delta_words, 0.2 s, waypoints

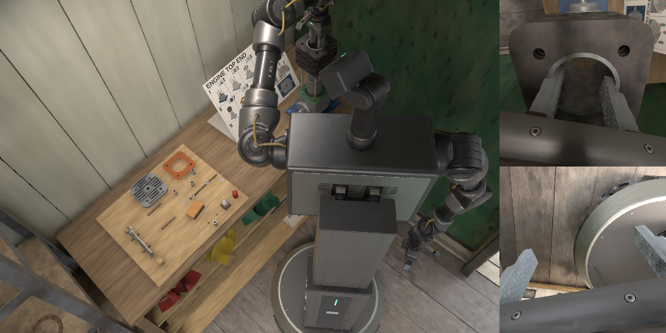R 518 1795 611, 0 100 0, -36 0 -93, 110. L 144 1106 1183, 1 100 0, -47 1 88, 41. Base. Camera 2332, -8 85 52, 100 9 0

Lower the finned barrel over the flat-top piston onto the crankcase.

R right 0 tipaway 0 L right 2 up 2 away 2 tipaway 0 open 29 B500500500
